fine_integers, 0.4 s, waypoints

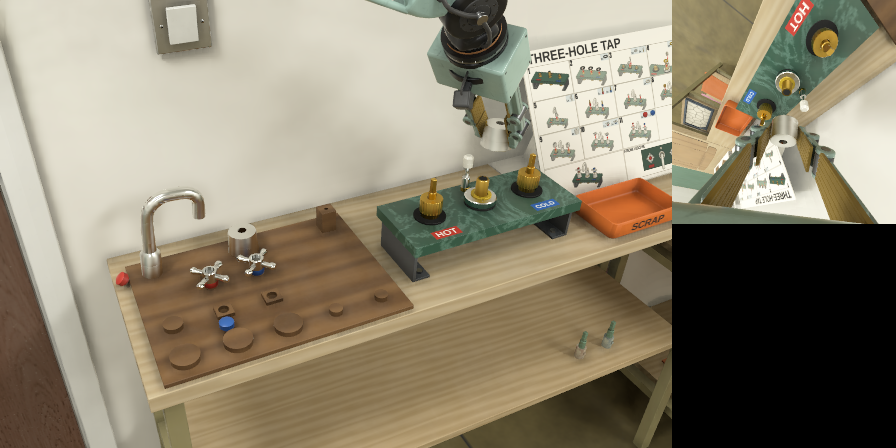R 1268 237 202, 51 30 -80, -48 87 2, 50. Camera 588 -576 720, 35 74 -57, 91 -42 1
126808,23748,20226,-6215,24435,2333,4971

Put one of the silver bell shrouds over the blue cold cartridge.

132839,21264,19229,-4113,24140,1555,3932
